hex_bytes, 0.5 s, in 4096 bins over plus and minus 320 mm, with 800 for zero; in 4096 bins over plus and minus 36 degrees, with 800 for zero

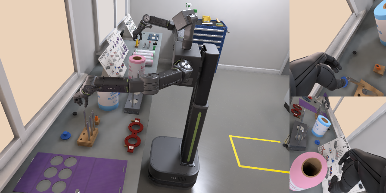R -34 600 1804, 0 100 0, -78 0 -62, 20, tips 14 16 91, 14 61 91, 5 36 62, -9 33 56, -18 33 50. L -316 713 981, 0 100 0, 85 0 -52, 23, tips 12 -21 104, 20 -57 105, 6 -57 105, -8 -34 55, -18 -33 50. Base. Camera 1735, 3 55 84, 100 -5 0

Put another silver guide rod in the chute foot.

800800800800800800BF080080080080080080080080080080080080080080080080D80486F800800800B65800800800800800800800800800800800800800800800800800800
